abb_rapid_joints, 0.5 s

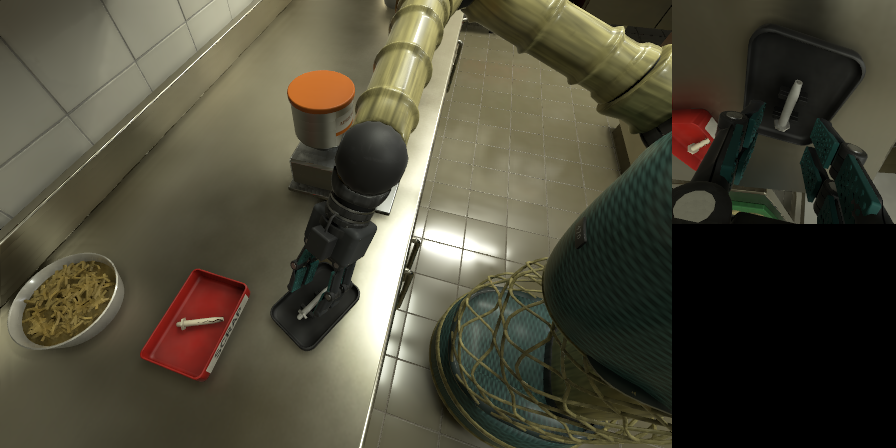R joints 108 11 85 108 92 57 30, 600 299 66, 18 47 -86, -94 34 0, 47. Torso joints 454. Camera 483 461 536, 24 -51 -83, -92 -39 -2
MoveAbsJ [108.0,11.4,85.2,107.7,91.8,56.8,29.8], vmax, fine, tool0;
g_MoveTo 46.8;
Set_torso [454.3];

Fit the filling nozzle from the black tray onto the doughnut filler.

MoveAbsJ [107.0,10.2,84.2,106.5,90.6,55.9,30.1], vmax, fine, tool0;
g_MoveTo 25.9;
